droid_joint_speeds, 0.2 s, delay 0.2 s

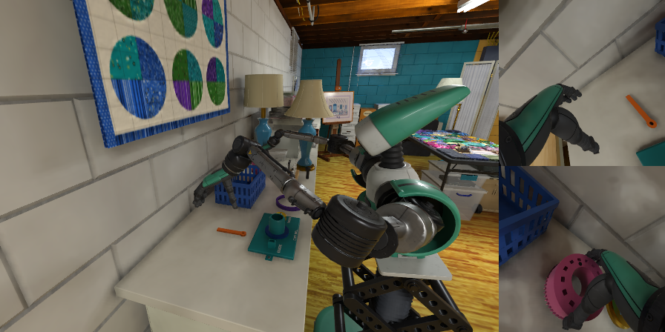R joints 110 68 -95 65 94 -59 -3, 623 -510 81, -1 0 -100, 100 0 -1, 96, tips 15 -23 117, 21 116 118, 4 115 120, -12 112 119, -29 108 100. L joints 127 52 -97 97 81 -76 46, 590 215 193, 0 0 -100, -100 -1 0, 96, tips 15 11 123, 21 -105 124, 4 -105 125, -13 -106 122, -28 -103 103. Torso joints 209. Base. Camera 303 800 548, 28 -90 -34, -96 -29 -1

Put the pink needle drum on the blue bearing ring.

[0.40, -0.01, 0.11, 0.39, -0.20, -0.48, 0.44, 0.00, 0.000, 0.014, 0.000, 0.001, -0.005, 0.000, 0.004, -0.005, 0.001, -0.001, -0.006, 0.001, 0.000, 0.000, 0.000, 0.00, -0.01, 0.00, 0.00, 0.00, 0.00, 0.00, 0.00, 0.000, 0.000, 0.000, 0.000, 0.000, 0.000, 0.000, 0.000, 0.000, 0.000, 0.000, 0.000, 0.000, 0.000, 0.000, -0.001, 0.000, 0.000, 0.00]
